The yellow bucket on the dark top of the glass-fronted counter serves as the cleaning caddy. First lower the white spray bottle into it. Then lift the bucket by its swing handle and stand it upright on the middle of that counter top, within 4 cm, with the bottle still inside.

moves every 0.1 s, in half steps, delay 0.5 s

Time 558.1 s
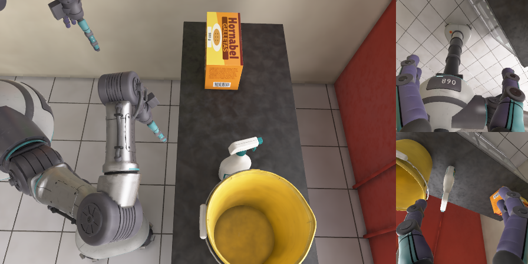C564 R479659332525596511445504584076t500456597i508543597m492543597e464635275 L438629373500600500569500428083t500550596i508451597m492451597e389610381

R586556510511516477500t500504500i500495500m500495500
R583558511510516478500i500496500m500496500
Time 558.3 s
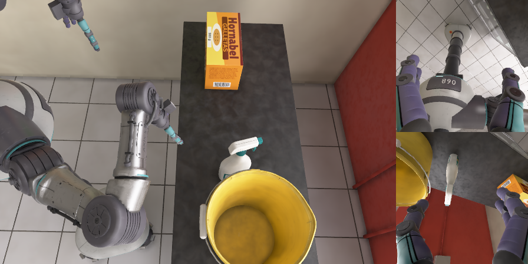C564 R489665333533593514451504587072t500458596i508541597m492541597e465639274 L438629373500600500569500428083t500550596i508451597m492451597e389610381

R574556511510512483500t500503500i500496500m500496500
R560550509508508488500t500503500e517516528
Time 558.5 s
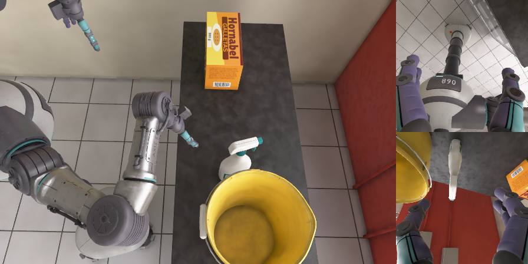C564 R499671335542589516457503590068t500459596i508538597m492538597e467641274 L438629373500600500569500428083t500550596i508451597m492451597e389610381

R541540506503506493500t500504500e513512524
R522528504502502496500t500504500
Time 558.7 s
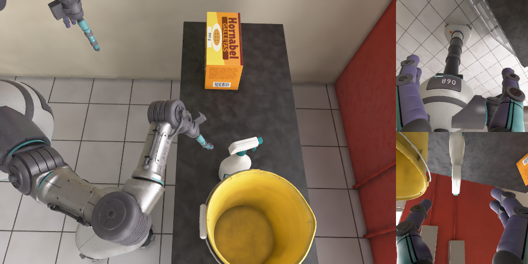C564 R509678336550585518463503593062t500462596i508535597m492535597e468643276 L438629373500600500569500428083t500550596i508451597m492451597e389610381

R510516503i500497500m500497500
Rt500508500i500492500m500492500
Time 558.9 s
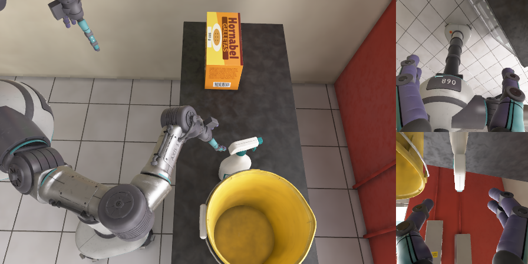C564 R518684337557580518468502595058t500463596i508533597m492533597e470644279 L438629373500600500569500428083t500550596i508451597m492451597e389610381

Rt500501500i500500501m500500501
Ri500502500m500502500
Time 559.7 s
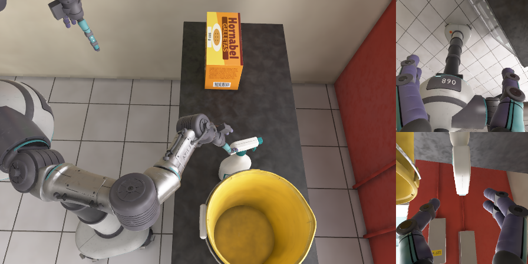C564 R526692339561577518471500596048t500470596i508529597m492529597e472646284 L438629373500600500569500428083t500550596i508451597m492451597e389611381

R525540508500506500500t500502500i500497500m500497500
R523534507t500504500i500496500m500496500
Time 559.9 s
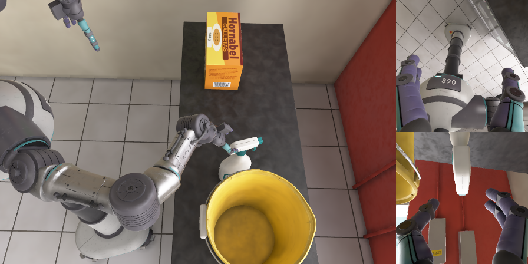C564 R526692339561577518471500596050t500469596i508530597m492530597e472646284 L438629373500600500569500428083t500550596i508451597m492451597e389611381

R522528506t500505500i500496500m500496500
R518524504t500511498i500492499m500492499
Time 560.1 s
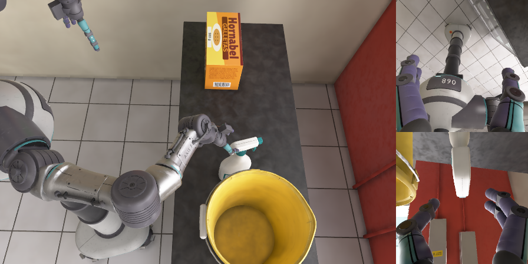C564 R528695339562577518472500596048t500470596i508529596m492529596e473646286 L438629373500600500569500428083t500550596i508451597m492451597e389611381

R513516502t500502500i500498500m500498500
R508508502i500499500m500499500
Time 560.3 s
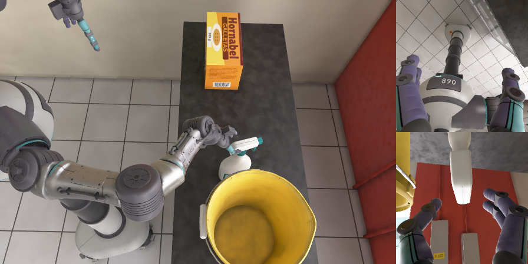C564 R530699340562577516475500597041t500474596i508526597m492526597e474647289 L438629373500600500569500428083t500550596i508451597m492451597e389611381

R504504502
hold
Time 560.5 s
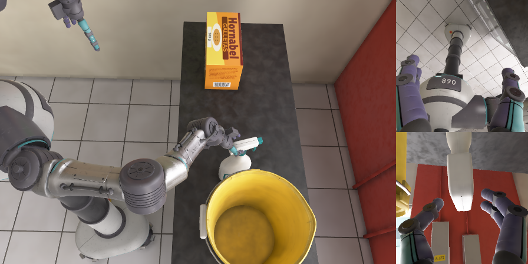C564 R533703341562577516475500597039t500475596i508525597m492525597e475648293 L438629373500600500569500428083t500550596i508451597m492451597e389611381

hold
Rt500502500i500499500m500499500
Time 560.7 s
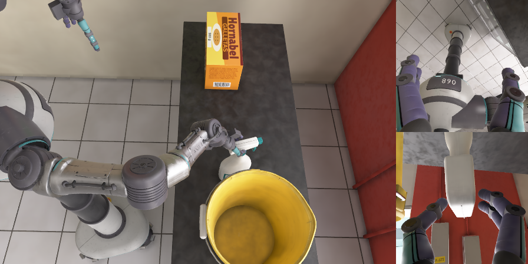C564 R535706342562577516475500597029t500481595i508521596m492521596e476650295 L438629373500600500569500428083t500550596i508451597m492451597e389611381

Rt500505500i500495500m500495500
hold
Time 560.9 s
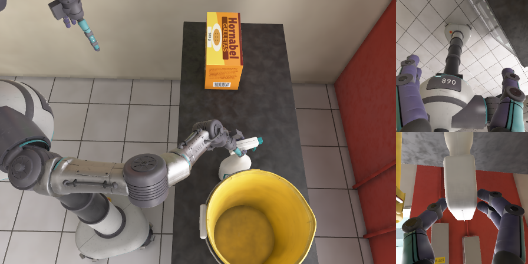C564 R536706342562577516475500597031t500479596i508521596m492521596e476650296 L438629373500600500569500428083t500550596i508451597m492451597e389611381

Rt500505500
Rt500505500i500496500m500496500
Rt500505500i500496500m500496500
Rt500500499i500498500m500496500
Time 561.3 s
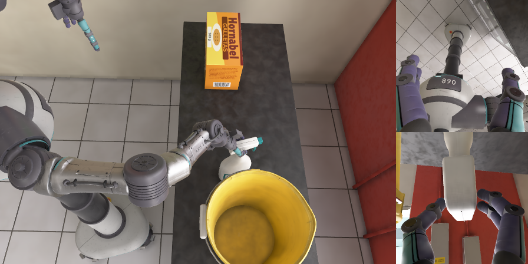C564 R536706342562577516475500597031t500478596i508521596m492521596e476650297 L438629373500600500569500428083t500550596i508451597m492451597e389611381

Rt500511496i500492498m500492498
Rt500522489i500483494m500484494
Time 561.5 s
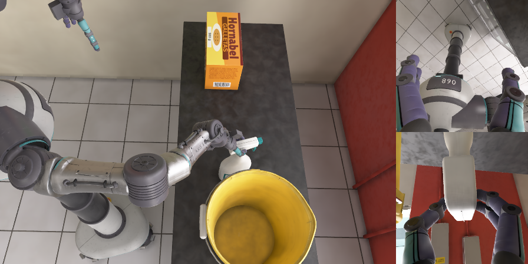C564 R536706342562577516475500597024t500482596i508517596m492517596e476650297 L438629373500600500569500428083t500550596i508451597m492451597e389611381

Rt500530481i500477489m500478489
Rt500528482m500478489
Rt500528482i500477489m500477489
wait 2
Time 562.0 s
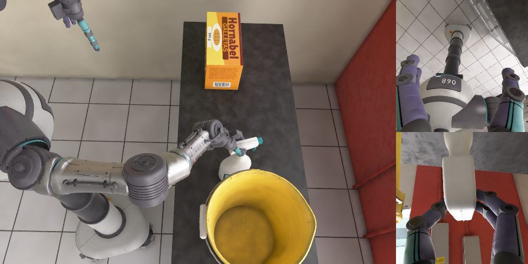C564 R536706342562577516475500597020t500484596i508516597m492515597e476650296 L438629373500600500569500428083t500550596i508451597m492451597e389611381

hold
R498498499
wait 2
R498492499
R498482499
R497466501
R496448500
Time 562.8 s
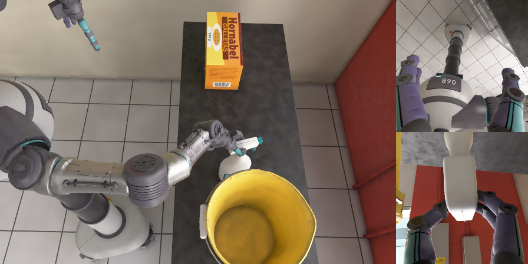C564 R536706342562577516475500597018t500486595i508515596m492515596e476650296 L438629373500600500569500428083t500550596i508451597m492451597e389611381

R493424501501498498500
R496408500e492474480
R496398500500496500500e491476482
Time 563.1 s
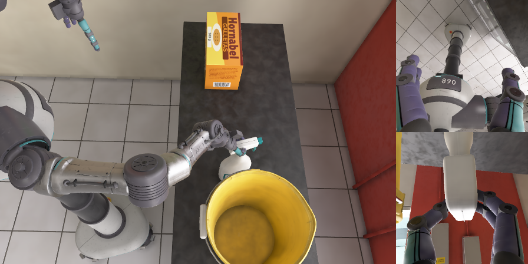C564 R536706342562577516475500597018t500486595i508515597m492515596e476650296 L438629373500600500569500428083t500550596i508451597m492451597e389611381

R494394499500494500500
R494390499500494500500
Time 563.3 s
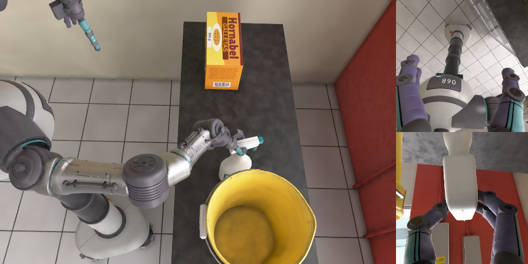C564 R536704341562577516475500597018t500486595i508515597m492515596e476649296 L439629373500600500569500428083t500550596i508451597m492451597e389611381

R494388499500496500500
R494390499500496500500t500527483i500476488m500476488
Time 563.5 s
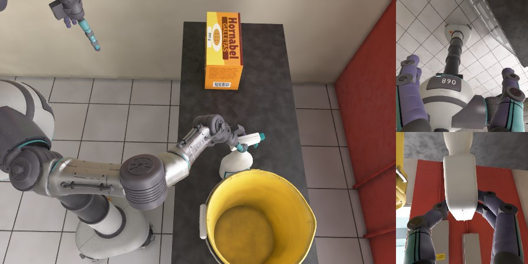C564 R536696342562577516475500597018t500486595i508515597m492515596e475646294 L439629373500600500569500428083t500550596i508451597m492451597e389611381

R496392500501494498500
R496392498501494498500
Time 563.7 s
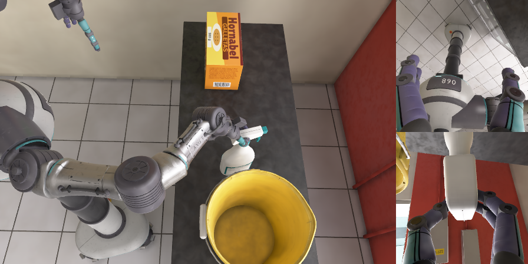C564 R535686342562577517474500596018t500486595i508515597m492515596e474644292 L439629373500600500569500428083t500550596i508451597m492451597e389611381

R495392496500496500500
R493402486500496500500
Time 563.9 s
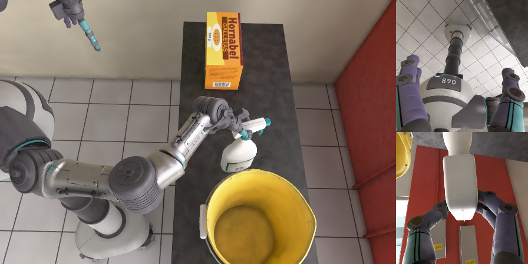C564 R535675341561577518471500596018t500486595i508515597m492515596e473640291 L439629373500600500569500428083t500550596i508451597m492451597e389611381

R495418473498494499500
R496436454498494499500
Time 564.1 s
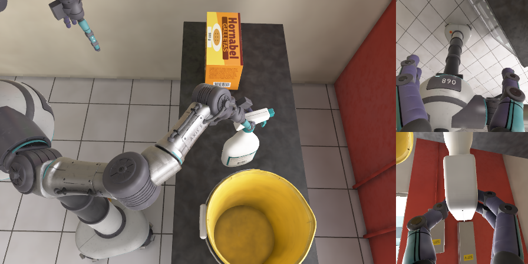C564 R535663341561577519470500595018t500486595i508515597m492515596e471636292 L439629373500600500569500428083t500550596i508451597m492451597e389611381

R498456435500496500500
R500474416501496498500e497512454
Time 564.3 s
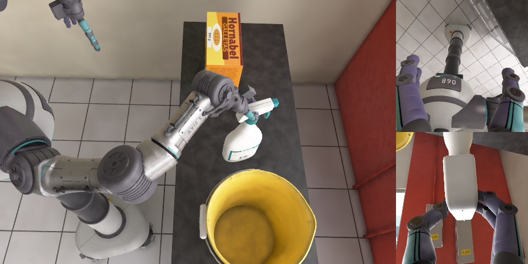C564 R535652341561577521468500595018t500486595i508515596m492515596e470632294 L439629373500600500569500428083t500550596i508451597m492451597e389611381

R500488402501494498500e499520442
R499496395500494500500e494518444
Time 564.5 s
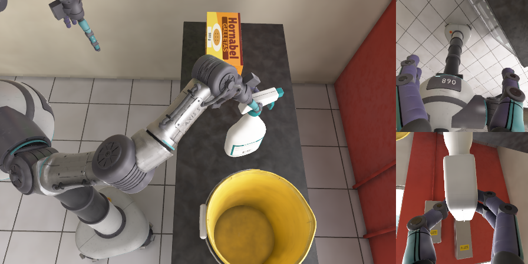C564 R534641340560577522466500594018t500486595i508515596m492515596e469628297 L439629373500600500569500428083t500550596i508451597m492451597e389611381

R498498397500494500500e491516454
R499500400498496499500e490514464
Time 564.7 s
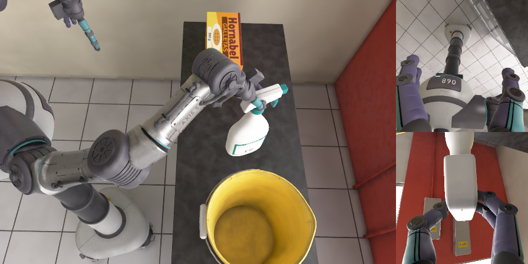C564 R534635335560577523464500593018t500486595i508515596m492515596e467626297 L439629373500600500569500428083t500550596i508451597m492451597e389611381

R501502405498496499500
R500504420500496500500
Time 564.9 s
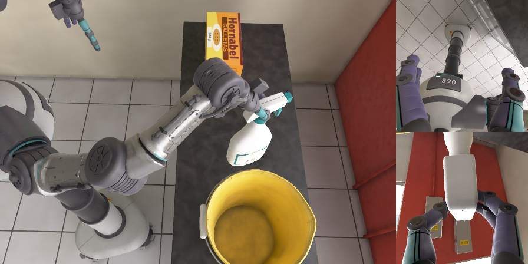C564 R535632327559577524462500593018t500486595i508515596m492515596e467627292 L439629373500600500569500428083t500550596i508451597m492451597e389611381

R499504437
R498502457500498500500
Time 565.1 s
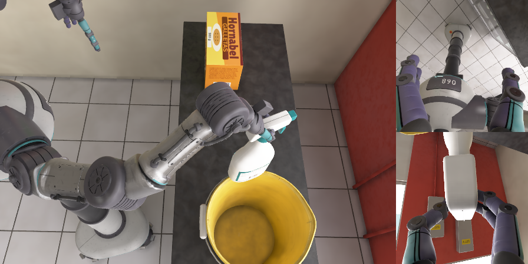C564 R535632315559577526460500592018t500486595i508515596m492515596e467629286 L439629373500600500569500428083t500550596i508451597m492451597e389610381

R497498474
R495496491
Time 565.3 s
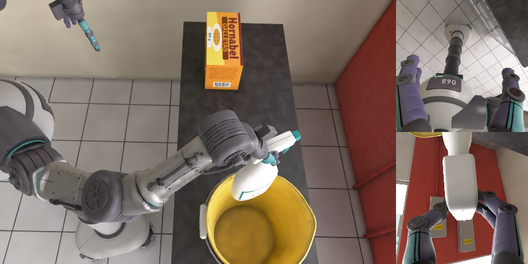C564 R536632304558577527458500591018t500486595i508515596m492515596e466631282 L439629373500600500569500428083t500550596i508451597m492451597e389610381

hold
hold
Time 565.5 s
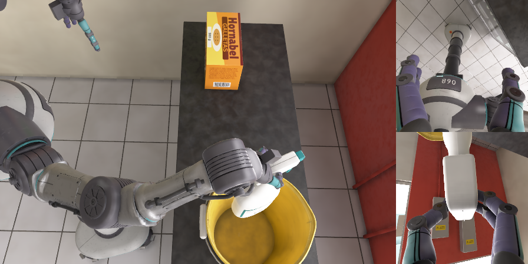C564 R537633295558577528457500590018t500486595i508515596m492515596e465632280 L439629373500600500569500428083t500550596i508451597m492451597e389610381

hold
hold
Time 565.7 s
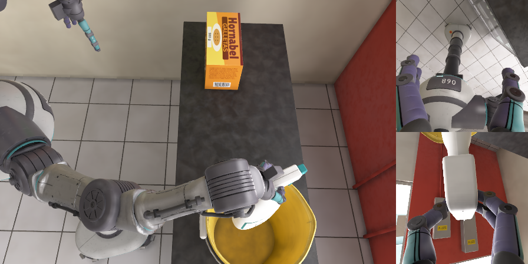C564 R537634290558577528456500590018t500486595i508515596m492515596e465632280 L439629373500600500569500428083t500550596i508451597m492451597e389610381

hold
Rt500527484
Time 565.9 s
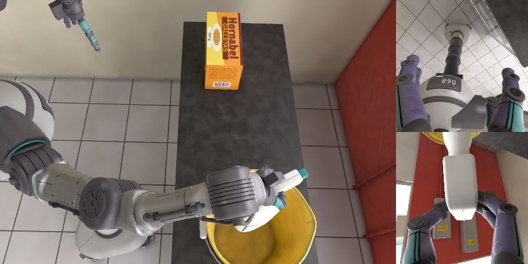C564 R537635288557577528456500590018t500486595i508515596m492515596e465632280 L439629373500600500569500428083t500550596i508451597m492451597e389610381

hold
hold
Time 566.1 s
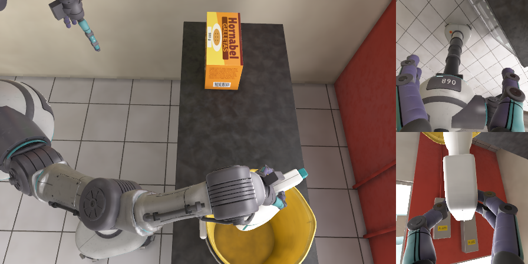C564 R537635288557577528456500590018t500486595i508515596m492515596e465632280 L439629373500600500569500428083t500550596i508451597m492451597e389610381

R497508501
R500526500
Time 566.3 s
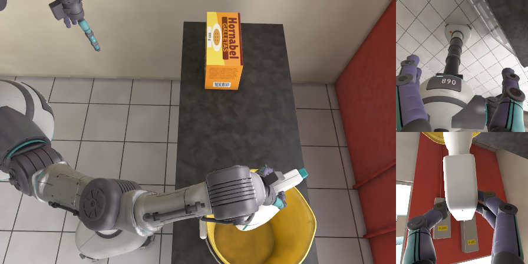C564 R537635288557577528456500590018t500486595i508515596m492515596e465632280 L439629373500600500569500428083t500550596i508451597m492451597e389610381

R505554498
R511576496
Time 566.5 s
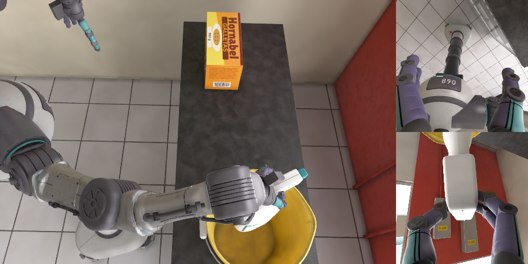C564 R537635288557577528456500590018t500486595i508515596m492515596e465632280 L439629373500600500569500428083t500550596i508451597m492451597e389610381

R512590497
R512596497
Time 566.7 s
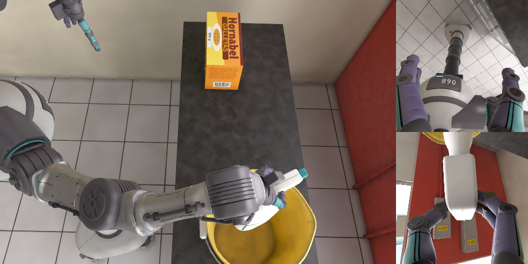C564 R537635288557577528456500590018t500486595i508515596m492515596e465632280 L439629373500600500569500428083t500550596i508451597m492451597e389610381

R510598498
R508598497
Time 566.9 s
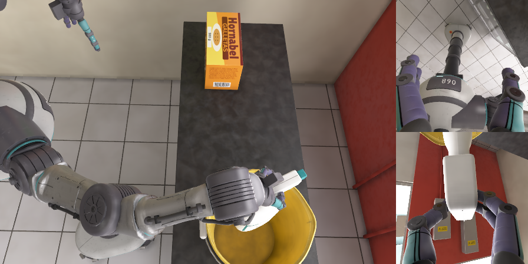C564 R537638289558577528456500590018t500486595i508515596m492515596e465634277 L439629373500600500569500428083t500550596i508451597m492451597e389610381

R504596497
R500596500
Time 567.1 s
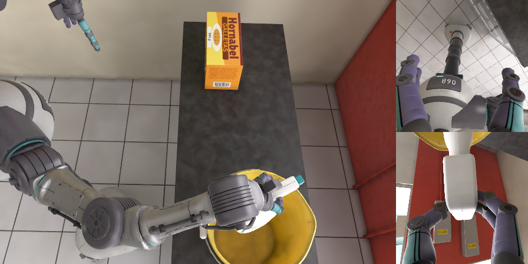C564 R539646288558577528456500590018t500486595i508515596m492515596e465640273 L439629373500600500569500428083t500550596i508451597m492451597e389610381

R497596501
R496594498t500526485
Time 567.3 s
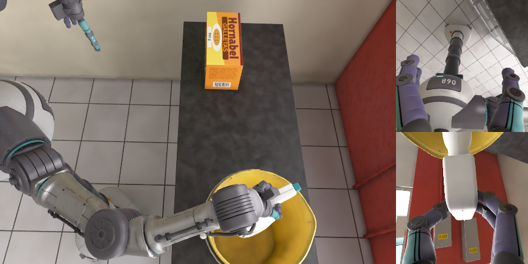C564 R541658288558577528456500590018t500486595i508515596m492515596e465647270 L439629373500600500569500428083t500550596i508451597m492451597e389610381

R496584498t500525486i500477488m500477488
R497570501t500524487i500478489m500478489
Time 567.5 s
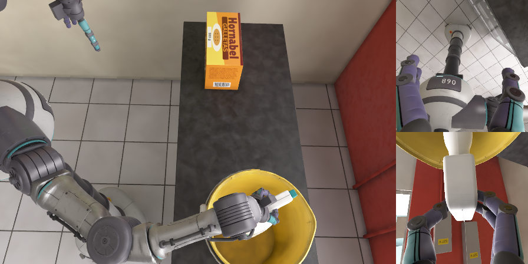C564 R542669288558577528456500590018t500486595i508515596m492515596e464652268 L439629373500600500569500428083t500550596i508451597m492451597e389610381

R497548501t500524488m500479490
R498528499i500479490
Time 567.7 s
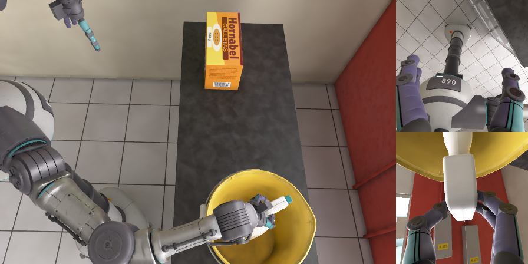C564 R543680288558577528456500590018t500486595i508515596m492515596e463656266 L439629373500600500569500428083t500550596i508451597m492451597e389610381

R498514499t500524488
R498508499t500519492i500484493m500484493
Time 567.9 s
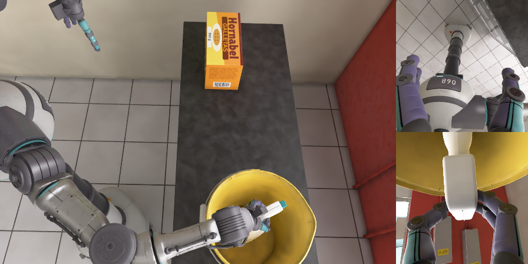C564 R542691288557577528456500590018t500486595i508515596m492515596e463658265 L439629373500600500569500428083t500550596i508451597m492451597e389610381

Rt500507498i500494498m500494498
R497498501t500500499i500501500m500501500
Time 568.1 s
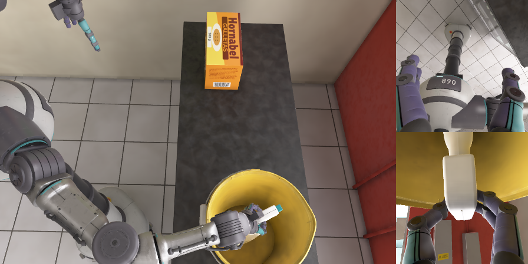C564 R542700288557577528456500590018t500485595i508515596m492515596e463659266 L439629373500600500569500428083t500550596i508451597m492451597e389610381

Rt500500499
Rt500500499i500501500m500501500
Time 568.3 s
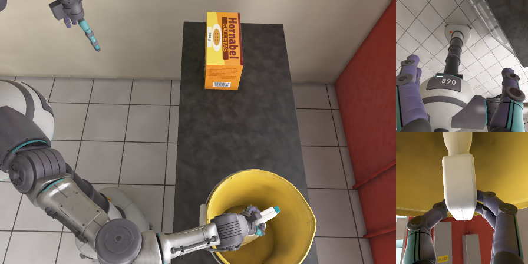C564 R542704287558577528456500590018t500485596i508515596m492515596e464659266 L439629373500600500569500428083t500550596i508451597m492451597e389610381

Rt500499500
Rt500497500i500502500m500502500
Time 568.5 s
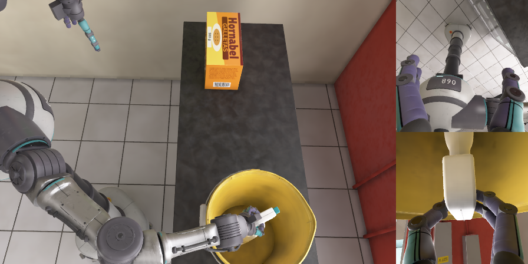C564 R542705287558577528456500590018t500485596i508515596m492515596e464658267 L439629373500600500569500428083t500550596i508451597m492451597e389610381

Rt500494500i500505500m500505500
Rt500495500m500505500
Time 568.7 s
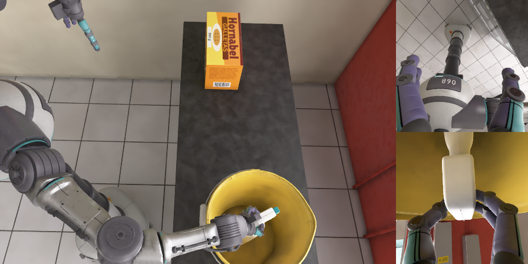C564 R542705288558577528456500590020t500484596i508516597m492516597e464658267 L438629373500600500569500428083t500550596i508451597m492451597e389610381

Rm500503500
Ri500501500
hold
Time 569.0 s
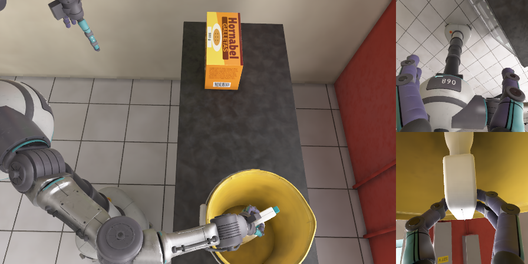C564 R542705288558577528456500590023t500483596i508517597m492517597e464658267 L438629373500600500569500428083t500550596i508451597m492451597e389610381

hold
hold
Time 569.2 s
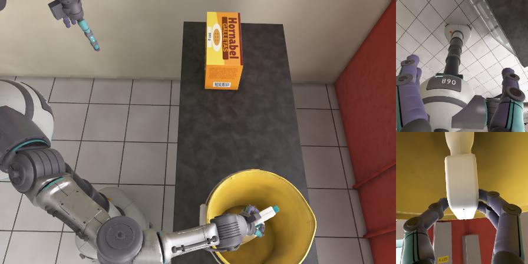C564 R542705288558577528456500590029t500480596i508520597m492520597e464658267 L438629373500600500569500428083t500550596i508451597m492451597e389610381

hold
R501500498
R503500499
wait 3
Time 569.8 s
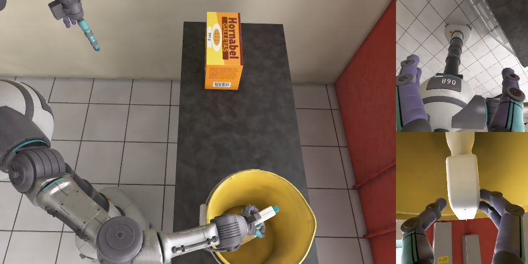C564 R542705288558577528456500590033t500478596i508522597m492522597e464658267 L438629373500600500569500428083t500550596i508451597m492451597e389610381

R496492498t500499500i500501500m500501500
R492484498t500498500i500502500m500502500
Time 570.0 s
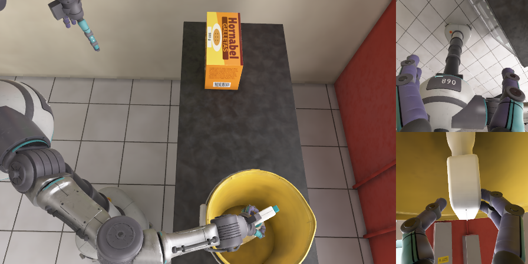C564 R542705287558577528456500590033t500478596i508522597m492522597e464658267 L438629373500600500569500428083t500550596i508451597m492451597e389610381

R487472496t500495500i500504500m500504500
R483462494498498499500t500498500i500502500m500502500
